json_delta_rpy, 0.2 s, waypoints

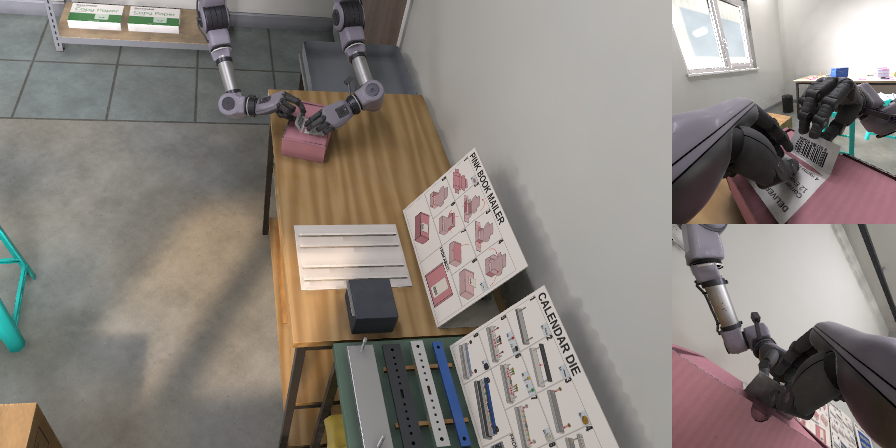R 438 -30 903, 49 75 -44, 22 38 90, 21, tips 15 28 124, 22 63 125, 5 63 125, -11 40 66, -27 38 59. L 475 -1 885, -36 -52 -78, -50 81 -31, 11, tips 19 -35 124, 22 -62 126, 5 -62 126, -11 -40 66, -27 -38 60. Base. Camera 1795 -677 2039, -57 37 -73, 40 90 14

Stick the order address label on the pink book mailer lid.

{"right": {"position": {"x": -0.4, "y": -0.8, "z": 0.1}, "grip": 0.20, "thumb": {"thumb_x": 0.0, "thumb_y": 2.0, "thumb_z": 1.0}, "index": {"index_x": 0.5, "index_y": 0.0, "index_z": 0.0}, "middle": {"middle_x": 0.0, "middle_y": -0.6, "middle_z": 0.0}, "ring": {"ring_x": -0.2, "ring_y": -0.5, "ring_z": -0.6}, "little": {"little_x": -0.3, "little_y": -0.1, "little_z": 0.1}}, "left": {"position": {"x": -1.6, "y": -1.7, "z": -5.9}, "rotation": {"roll": 0.1, "pitch": -0.2, "yaw": 0.1}, "grip": 0.21, "thumb": {"thumb_x": -10.0, "thumb_y": 9.0, "thumb_z": 1.0}, "index": {"index_x": -0.1, "index_y": -0.2, "index_z": 0.1}, "middle": {"middle_x": 0.0, "middle_y": -0.2, "middle_z": 0.1}, "ring": {"ring_x": 0.0, "ring_y": 0.0, "ring_z": 0.1}, "little": {"little_x": 0.0, "little_y": 0.0, "little_z": 0.1}}, "base": {"forward": 0.1, "left": 0.0, "turn_left": 0.0}}
